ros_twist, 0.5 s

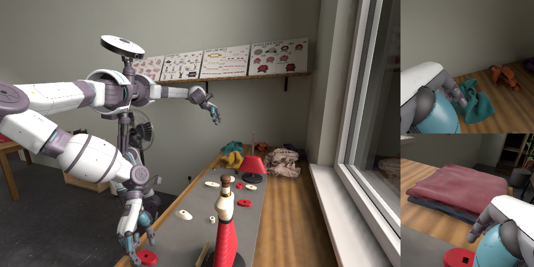R 364 -646 854, 37 -9 -92, -22 -97 0, 36, tips 22 19 153, 21 97 155, 8 55 93. L 572 244 1123, 38 -9 -92, -24 -97 0, 43, tips 22 -14 153, 22 -101 155, 9 -54 93. Base. Camera 639 -1113 1378, -14 96 -25, 99 14 -4

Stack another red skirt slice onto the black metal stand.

right_twist: {linear: {x: -0.001, y: 0.000, z: -0.034}, angular: {x: 0.00, y: 0.00, z: 0.00}}
right_gripper: {position: 0.028}
right_thumb: {thumb_x: 0.001, thumb_y: 0.014, thumb_z: 0.000}
right_index: {index_x: 0.002, index_y: -0.015, index_z: 0.000}
right_middle: {middle_x: 0.000, middle_y: 0.000, middle_z: 0.000}
left_twist: {linear: {x: 0.000, y: 0.000, z: 0.000}, angular: {x: 0.00, y: 0.00, z: 0.00}}
left_gripper: {position: 0.043}
left_thumb: {thumb_x: 0.000, thumb_y: 0.000, thumb_z: 0.000}
left_index: {index_x: 0.000, index_y: 0.000, index_z: 0.000}
left_middle: {middle_x: 0.000, middle_y: 0.000, middle_z: 0.000}
cmd_vel: {linear: {x: 0.000, y: 0.000}, angular: {z: 0.000}}
